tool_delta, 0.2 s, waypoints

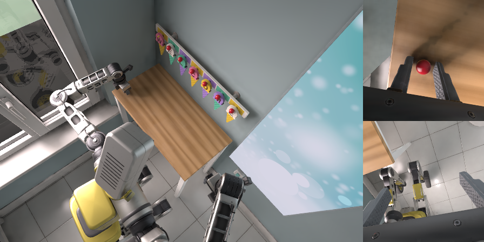R 198 891 121, 0 100 0, 54 0 -84, 110. L -229 1164 733, 10 99 9, 64 0 -77, 33. Base. Camera 1178, 7 90 43, 100 -8 0

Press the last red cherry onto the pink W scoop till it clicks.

L500500500500500500467 B500500500
